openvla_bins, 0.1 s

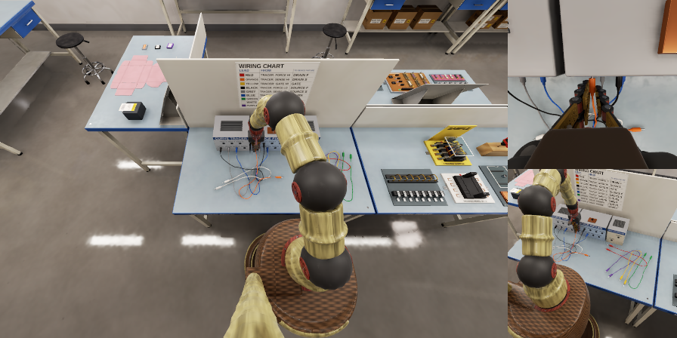R 13 -137 1166, 0 34 94, 100 -3 2, 11. Base. Head 0 63. Camera 1084, 0 -45 -89

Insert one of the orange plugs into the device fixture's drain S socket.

128 123 129 128 128 128 1 128 128 128 128 128
